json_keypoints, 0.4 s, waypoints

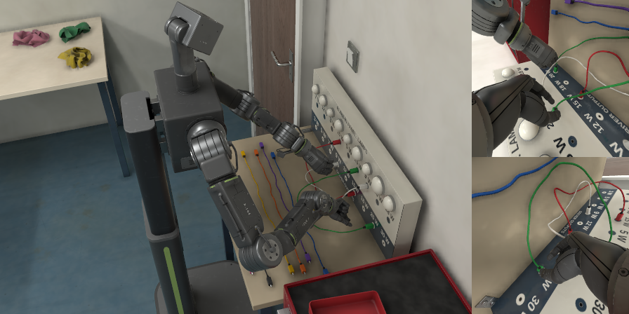R 500 -225 89, 67 -42 -62, 22 90 -37, 10, tips 13 23 104, 12 56 105, 5 37 63, -8 34 56, -17 33 50. L 486 -59 194, 74 27 -61, -16 96 23, 6, tips 13 -25 104, 13 -53 104, 5 -36 62, -8 -34 55, -18 -33 49. Base. Camera -55 -1282 1440, 13 73 -67, 97 -23 -6
{"right": {"points": [420.1, -175.3, 162.8, 497.1, -238.8, 94.4, 503.9, -211.5, 83.4], "thumb": [13.0, 23.2, 104.5], "index": [12.5, 55.5, 105.2], "middle": [5.3, 36.6, 62.7], "ring": [-8.2, 33.7, 55.8], "little": [-17.4, 32.8, 50.1]}, "left": {"points": [397.5, -91.2, 267.8, 484.3, -45.8, 197.1, 488.5, -71.2, 190.9], "thumb": [13.2, -25.4, 103.6], "index": [13.5, -52.7, 104.4], "middle": [5.4, -36.2, 61.5], "ring": [-8.2, -33.7, 54.7], "little": [-17.9, -33.1, 49.2]}, "base": [0.0, 0.0, 0.000]}

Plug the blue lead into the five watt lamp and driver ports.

{"right": {"points": [394.6, -186.0, 160.2, 446.6, -270.6, 91.1, 465.3, -247.2, 83.3], "thumb": [13.1, 23.0, 104.5], "index": [12.7, 55.1, 105.4], "middle": [5.2, 36.6, 63.0], "ring": [-8.6, 33.8, 56.1], "little": [-17.1, 32.8, 50.1]}, "left": {"points": [351.6, 5.2, 217.1, 419.1, 71.7, 141.9, 436.4, 46.2, 141.2], "thumb": [12.2, -22.4, 104.6], "index": [12.5, -55.7, 105.4], "middle": [5.4, -36.2, 62.5], "ring": [-8.2, -33.6, 55.7], "little": [-17.7, -33.4, 49.7]}, "base": [0.2, 0.0, 0.000]}
